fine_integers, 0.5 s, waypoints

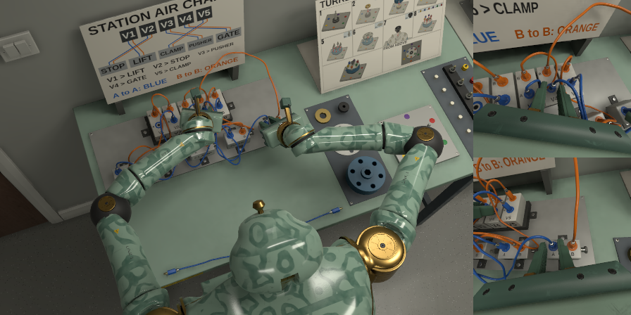R 564 -205 64, 68 12 -72, 17 -99 0, 22. L 657 -45 80, 64 -29 -71, -44 -90 -3, 21. Base. Camera -51 175 1461, 36 -17 -92, -36 -93 3
56370,-20455,6417,-28466,-2449,-11444,2160,65668,-4476,8047,27074,-6512,11196,2117,0,0,0

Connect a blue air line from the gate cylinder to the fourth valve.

56391,-20503,6354,-28499,-2389,-11406,2160,64928,-4141,8106,27278,-5974,10713,2119,23,20,7
